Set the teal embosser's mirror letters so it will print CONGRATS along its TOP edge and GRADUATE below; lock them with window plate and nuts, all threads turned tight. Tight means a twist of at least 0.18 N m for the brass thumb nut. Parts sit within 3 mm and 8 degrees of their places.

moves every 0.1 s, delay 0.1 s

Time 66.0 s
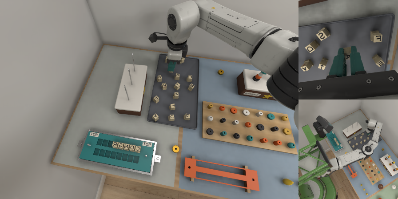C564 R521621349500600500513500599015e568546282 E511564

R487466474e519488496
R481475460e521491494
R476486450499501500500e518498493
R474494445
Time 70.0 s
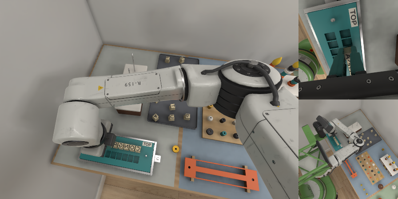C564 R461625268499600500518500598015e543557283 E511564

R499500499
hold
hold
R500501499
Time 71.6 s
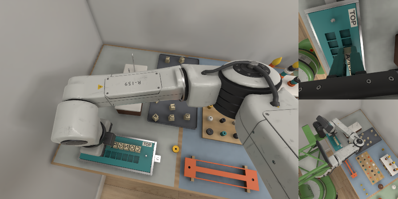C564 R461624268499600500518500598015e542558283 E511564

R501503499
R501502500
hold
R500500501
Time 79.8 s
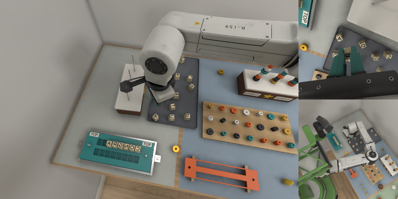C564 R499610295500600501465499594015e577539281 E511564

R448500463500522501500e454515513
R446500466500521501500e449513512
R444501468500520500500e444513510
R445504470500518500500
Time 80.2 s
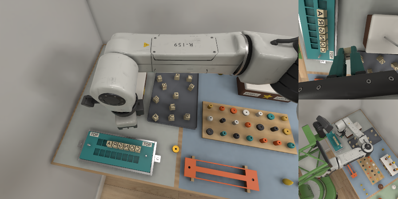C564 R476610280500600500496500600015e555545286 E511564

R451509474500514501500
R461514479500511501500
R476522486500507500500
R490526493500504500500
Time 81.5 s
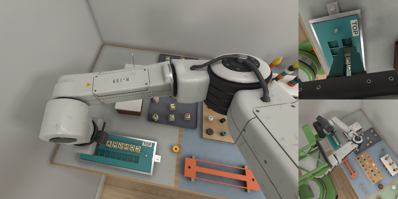C564 R456625269500600500518500598015e537555284 E511564

R500503500500500501500
R500503500
R500502500
hold
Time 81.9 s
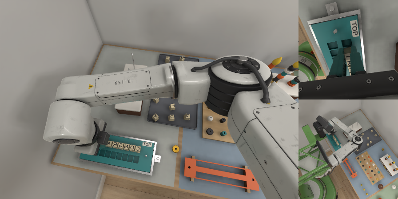C564 R456626269499600500518500598015e537556284 E511564

hold
hold
R500502499
R500504500500500500510
R500503500500500500509
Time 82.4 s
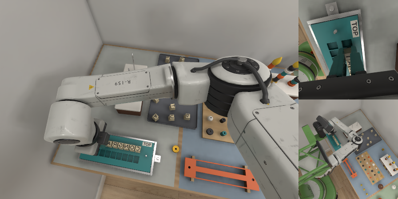C564 R456627269499600500518500598015e537556284 E511564

hold
hold
hold
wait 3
R501489500500499500500
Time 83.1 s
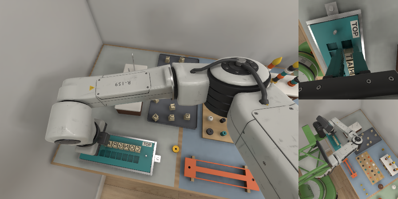C564 R456627269499600500518500598024e537556284 E511564

R503477501500497500500
R514470506500491500500
R528472512500485499500e528483505
R543479517500477499500
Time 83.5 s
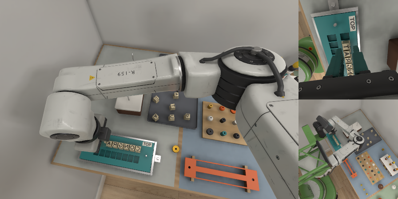C564 R462616271499600501506499600024e544550286 E511564

R552488521500470500500
R554495524500467500500
R551498524500466499500
R546500526500466499500
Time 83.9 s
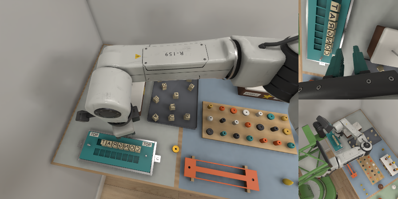C564 R484613281499600501460499592024e566542284 E511564

R541500530500466499500
R535500535500466499500
R531499539500466499500
R525499544500466500500e513494495
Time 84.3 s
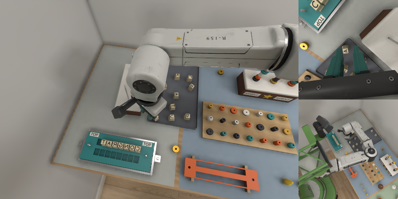C564 R500613296500600500421500561024e579536280 E511564

R519499547500466500500
R514500551500465500500
R511500555500466500500
R508504556501468500500
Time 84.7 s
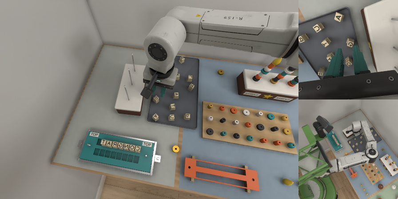C564 R507613317500600499401500516024e578534281 E511564

R507508554501471500500
R506515544501477500500
R504520531501484500500
R502520516501490499500
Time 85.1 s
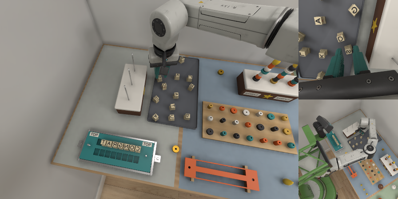C564 R509619336499600500402499482024e569538284 E511564

R500516506501495499500
R499509501501498500500
hold
hold
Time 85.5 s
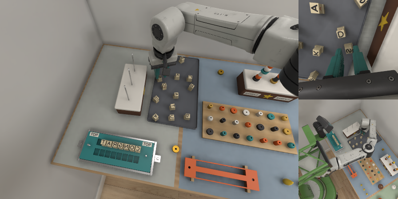C564 R509623338500600500403500477024e567541284 E511564

hold
R500507500
R500515500
R499516500
R499512500500499500500
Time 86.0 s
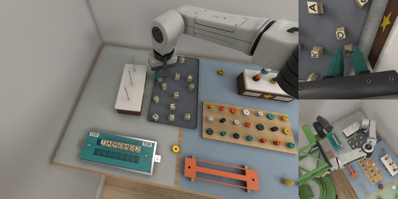C564 R509627338500600500403500477024e566543284 E511564

R500507500
R500502499500500500500
hold
R500499500500500500484
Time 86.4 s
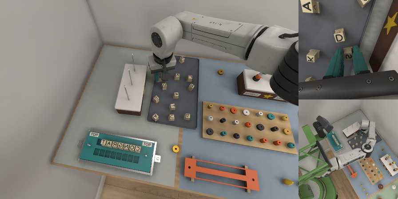C564 R509630338500600500403500477024e566544284 E511564

R500500500
hold
hold
hold
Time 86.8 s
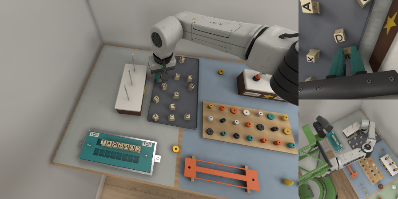C564 R509630338500600500403500477016e566544284 E511564

hold
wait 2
R500488500
R500476499500501500500
R499464494500506500500
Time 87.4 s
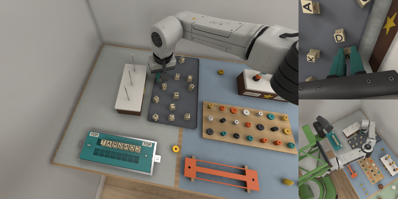C564 R509626338500600500403500477015e567541284 E511564

R496461484500512500500
R493465467500519500500
R490476452499525500500e520488494
R489487444499530500500
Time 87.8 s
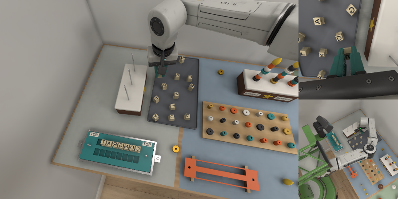C564 R507612328500600501400500498015e575533282 E511564

R487495442499533500500
R485499444499534500500
R481500448499534500500
R476501452499534501500
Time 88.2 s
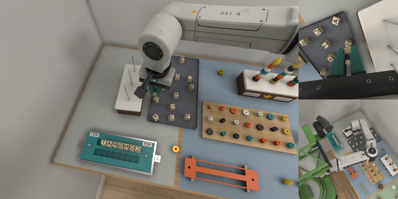C564 R501610304500600501410500545015e578533281 E511564

R472501456500534501500
R466500461500534500500
R461500466500534500500e465514510
R456500471499534500500
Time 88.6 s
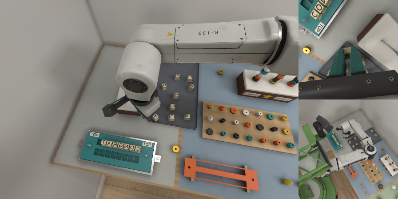C564 R488610287500600501443500582015e567537285 E511564

R451500474499534500500
R446501477500534500500
R444503478501532500500
R449508480501527501500
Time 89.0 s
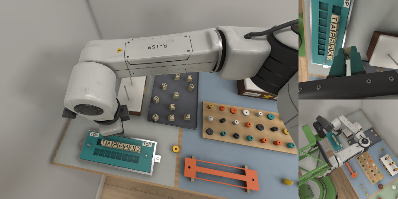C564 R467611276501600500489500599015e544542288 E511564

R457514483500521501500
R473522490500514501500
R488527495500508500500
R498525498
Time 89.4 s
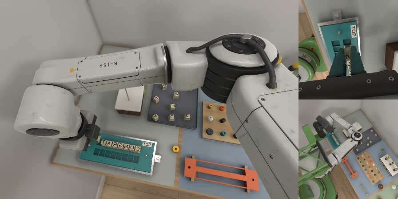C564 R451618270500600500516500599015e531549286 E511564

R501518499
R501508500
hold
R500500500
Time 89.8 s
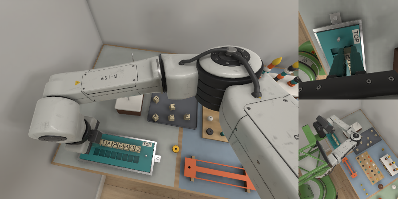C564 R451624270500600500518500598015e531551285 E511564

hold
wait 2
R500500500500501501500
R500501500
R500502500500501501500
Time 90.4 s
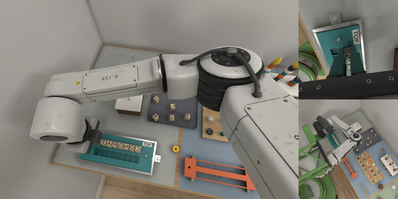C564 R451625270499600500518500598015e532551285 E511564

R500503500
R501503500
R500503500
hold
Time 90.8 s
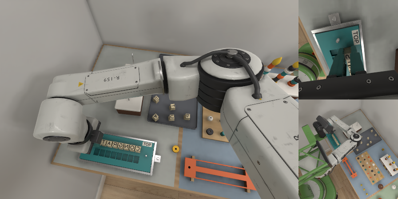C564 R451626270499600500519500598015e532552285 E511564

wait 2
R500501500
R500503500501500500510
R500503500501500500509
R500501500500500500500
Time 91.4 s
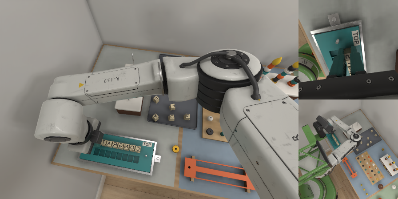C564 R451627270499600501519500598015e532553284 E511564

hold
hold
hold
hold
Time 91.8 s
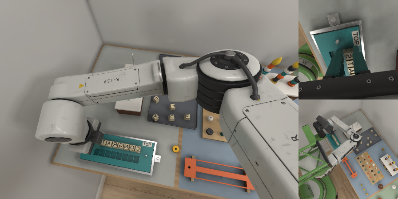C564 R451627270499600500519500598024e532553284 E511564

hold
R501488499500501500500
R504475500500505500500e506492503
R516469501500513500500
R531472502500522500500
